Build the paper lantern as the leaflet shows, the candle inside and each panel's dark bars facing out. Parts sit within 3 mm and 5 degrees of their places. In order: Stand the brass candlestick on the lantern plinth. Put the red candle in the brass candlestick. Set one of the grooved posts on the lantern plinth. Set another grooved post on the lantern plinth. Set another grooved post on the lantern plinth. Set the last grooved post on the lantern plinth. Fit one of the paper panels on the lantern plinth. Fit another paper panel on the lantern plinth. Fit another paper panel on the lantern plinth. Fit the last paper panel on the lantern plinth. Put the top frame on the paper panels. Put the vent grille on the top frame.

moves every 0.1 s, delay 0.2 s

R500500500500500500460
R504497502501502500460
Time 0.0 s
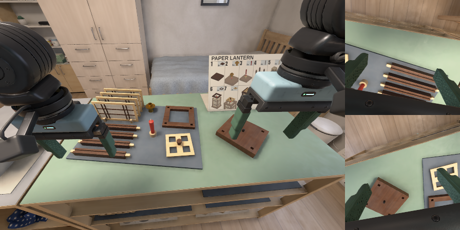C542 R547553292499600500400499499110e619514268 L449568291499600500400499498110e377525267

R509492504503506500460
R518485509506513501460
R528477513508520502471
R536471516510524502500
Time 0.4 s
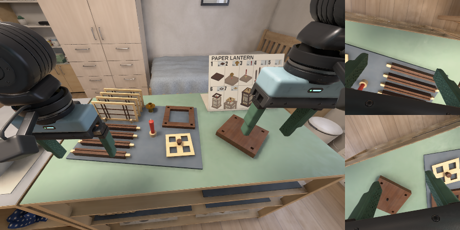C542 R551550294499600504400498508059e622514265 L449568291499600500400499498110e377525267

R539468518512526503500e518498474
R538469518512526504500e515498476
R536470517511525505500e513501480
R531474515510521505500e509506489
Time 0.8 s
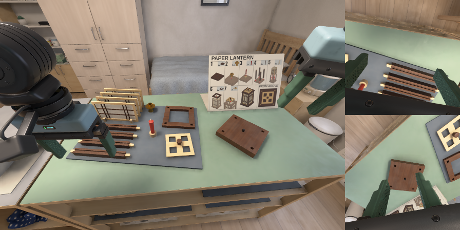C542 R567537301498598521410489543044e629514255 L449568291499600500400499498110e377525267

R525479513508517504500e506506494
R518485509505512503500
R512490506504508502500
R506495503
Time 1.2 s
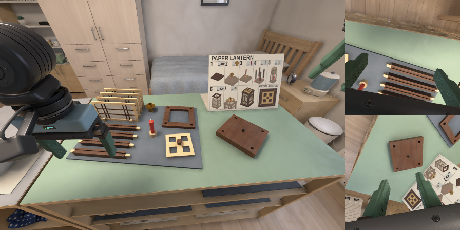C542 R578528307499595532426478563044e632516251 L449568291499600500400499498110e377525267

R502498501501501500500
hold
hold
L500499500
R500495499e499502506 L500495500e500504503
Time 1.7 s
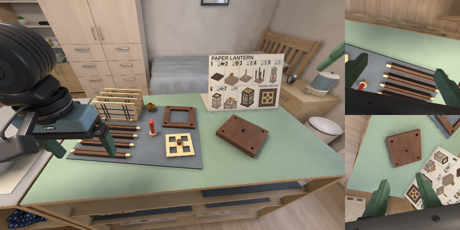C542 R579526308499594534428476565044e633516250 L449568291499600500400499498110e377525267

R500487499e498501511 L500487500e501505505
R500480500501500500500e496496512 L500480500501500500500e502499504
R500474500e494492513 L500475500e503495504
R499474499e494488510 L500474500e503492502
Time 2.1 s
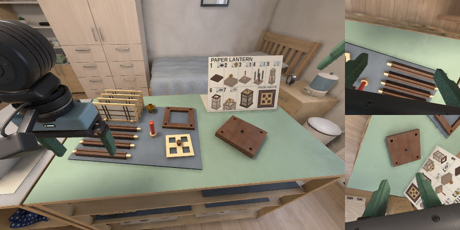C542 R579525308499594535428475565044e632519255 L449567292499600501400499498110e378529269

R500480499e497487504 L500480500e502490500
R500484499e499486500 L500485500500500500500e502490499
R500481499e499482498 L500482500e502489499
R500481500e499482498 L500481499e502487498
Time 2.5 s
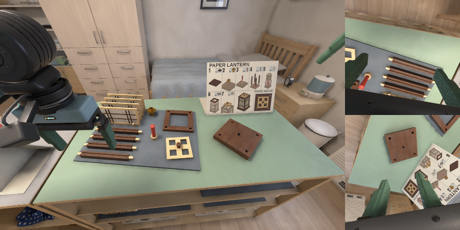C542 R579524311499594535428475565044e630522260 L449566295499600501400499498110e379534273

R500481500e499482498 L500481499e502487498
R500483500501500500500e499483497 L500482500501500500500e502487497
R500483499e499484497 L500483500e502487496
R500482500500500500500e498482497 L500482500500500500500e503486496
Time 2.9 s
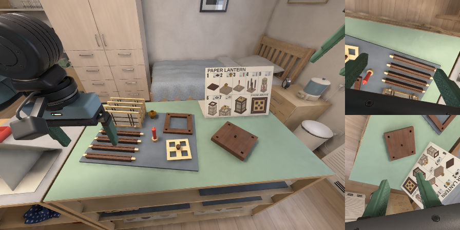C542 R579525315499593536428475565044e629523263 L449567299499600502400499498110e380537276

R500483501e497482497 L500483500e504488496
R500488502499500500500e497486498 L500488501499500500500e504491495
R500495503499500500500e498490497 L500495501498500500500e504496494
R500502503498500500500 L500501501e502502497
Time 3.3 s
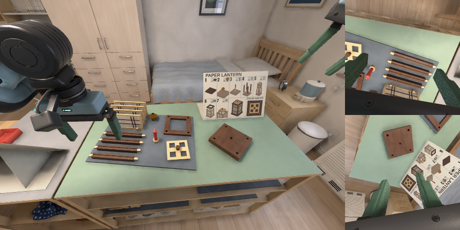C542 R579528322499593536428475565044e628526269 L449570305499600501400499498110e381542281

Le501505501
hold
hold
hold
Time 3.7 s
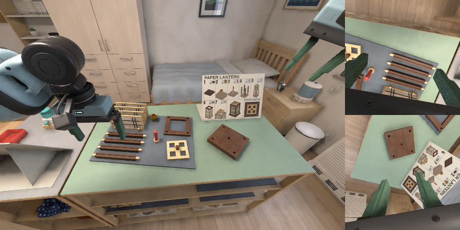C542 R579532324499594533428476565044e628529271 L449574307499600500400499498110e382546282

B500499499
B503495497
B506488494
B510481491
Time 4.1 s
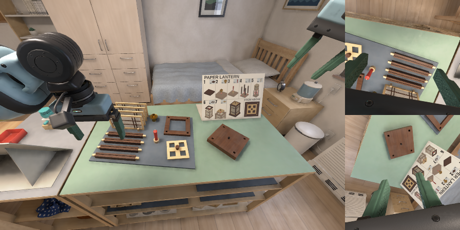C542 R579531324499594534428476565044e628529271 L449573308499600500400499498110e382546283

B513476488
B515471486
B516467484
B517466483
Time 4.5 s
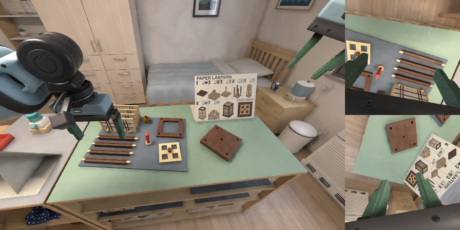C542 R579531324499594534428476565044e628528271 L449573307499600500400499498110e382546282

B518466482
B518466483
B516469485
B513473487
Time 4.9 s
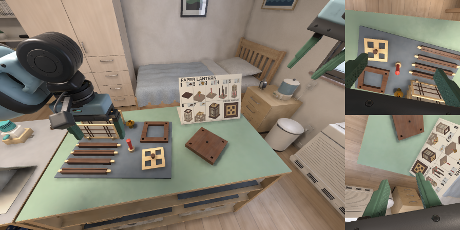C542 R579531324499594534428476565044e628528271 L449573307499600500400499498110e382546282

B511479489
B508485492
B504492495
hold
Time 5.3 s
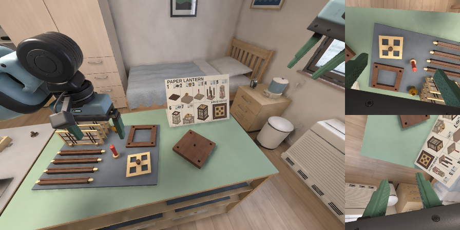C542 R579531324499594534428476565044e627528271 L449573307499600500400499498110e381546282

hold
hold
hold
hold
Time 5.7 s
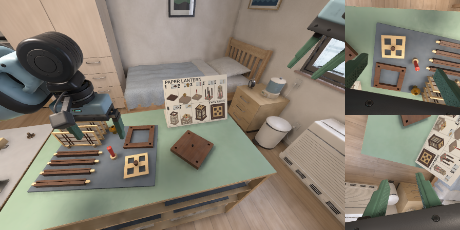C542 R579531324499594534428476565044e628528271 L449573308499600500400499498110e382546283

hold
hold
hold
L497504506500505501460e499497499
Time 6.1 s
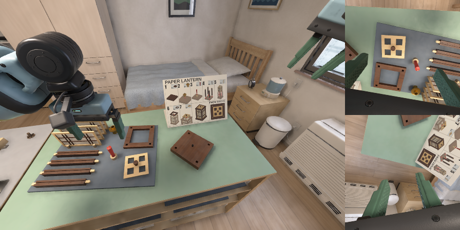C542 R579531324499594534428476565044e628528271 L449573307499600500400499498110e382546282

L494510513501511502460e497493497
L490517523501519503460e497489496
L486523531502525505460e498488497
L483526537502530506469e501496501
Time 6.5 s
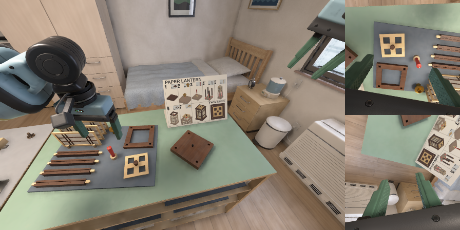C542 R579531324499594534428476565044e628528271 L446577313497600501401497514079e381543281

L482529539501532507500e504506505
L482530540500533507500e506510506
L482529540500533507500
L482529539500532508500
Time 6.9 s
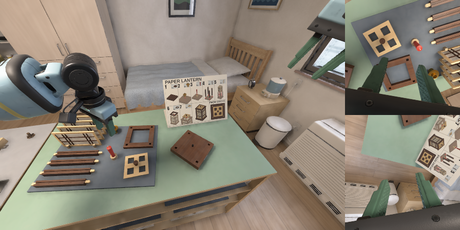C542 R579531324499594534428476565044e628528271 L439589329488599505418488556048e382544283

L482530539499532509500
L482530540498533509500
L482530539497532509500
L482530539497532509500
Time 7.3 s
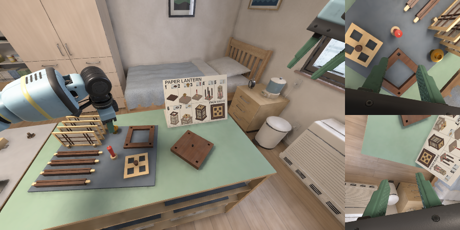C542 R579531324499594534428476565044e628528271 L431602346480597509455482588048e387549287

L483530540496532509500
L483530539495531510500
L482531538495531510500
L483533535495530510500
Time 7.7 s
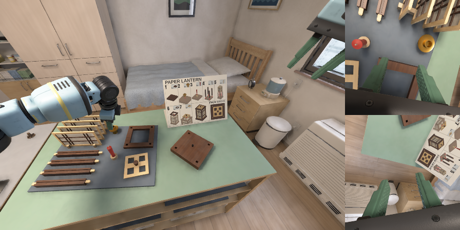C542 R579531324499594534428476565044e628528271 L423614363472595513502487599048e396553292

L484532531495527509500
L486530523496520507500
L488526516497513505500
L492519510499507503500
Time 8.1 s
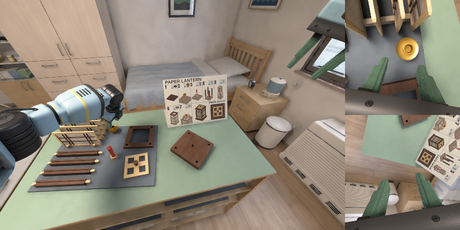C542 R579531324499594534428476565044e628528271 L416627376465592517540498592048e407559297

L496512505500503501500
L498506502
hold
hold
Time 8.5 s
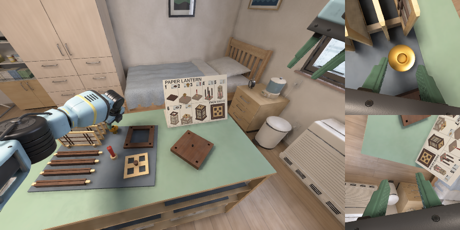C542 R579531324499594534428476565044e628528271 L413632379464591518546500589048e411563297

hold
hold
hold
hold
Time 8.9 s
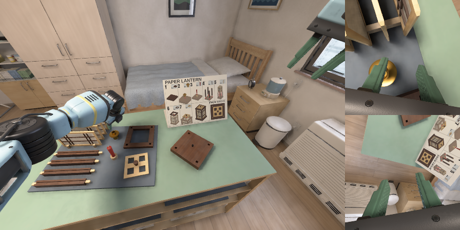C542 R579531324499594534428476565044e628528271 L413632379464591518546500589048e411563297

L501494498
L503487495
L505482489
L507484483
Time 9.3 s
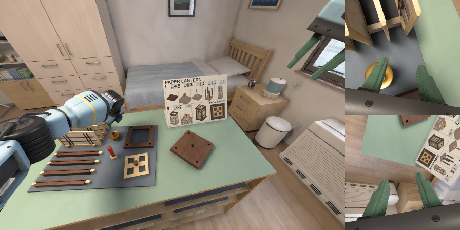C542 R579531324499594534428476565044e628528271 L414630378464591518546500589048e409562297

L507491479e478490492
L508500478500500500500e482494492
L506508481
L504513487
